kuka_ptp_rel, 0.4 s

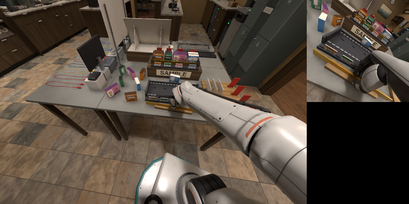R joints -35 -14 135 -38 33 38, 449 237 26, -1 0 -100, 98 20 -1, 12, tips 21 50 177, 34 83 179, 8 83 178, -14 57 94, -31 56 84. Torso joints 316. Base. Camera 10 189 582, 58 26 -77, 41 -91 0

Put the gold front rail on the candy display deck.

GRIP(0.0)
SET_thumb({thumb_x 0.0, thumb_y 3.9, thumb_z 0.0})
SET_index({index_x -0.3, index_y -5.9, index_z 0.2})
SET_middle({middle_x 0.0, middle_y -7.1, middle_z -0.8})
